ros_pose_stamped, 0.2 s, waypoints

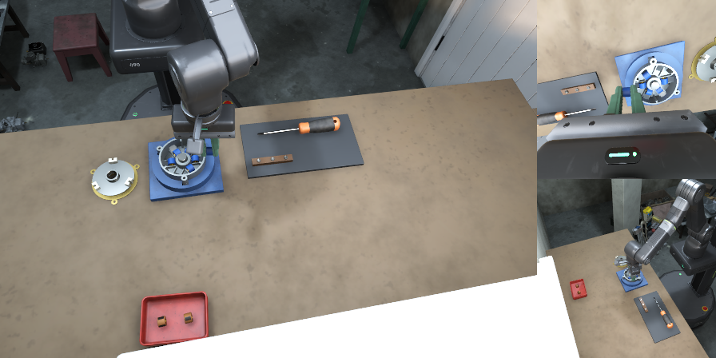R 564 108 103, 0 1 -100, -13 -99 -1, 14. Base. Camera 986 120 750, -46 13 -88, 18 98 6
pose: {position: {x: 0.5645, y: 0.1078, z: 0.1025}, orientation: {x: -0.998, y: 0.064, z: 0.001, w: 0.003}}
gripper: {position: 0.0136}
base: {forward: 0.0000, left: 0.0000, turn_left: 0.000}

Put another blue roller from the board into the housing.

pose: {position: {x: 0.5667, y: 0.0557, z: 0.0977}, orientation: {x: -0.983, y: 0.185, z: 0.003, w: -0.001}}
gripper: {position: 0.0087}
base: {forward: -0.0001, left: -0.0001, turn_left: 0.000}
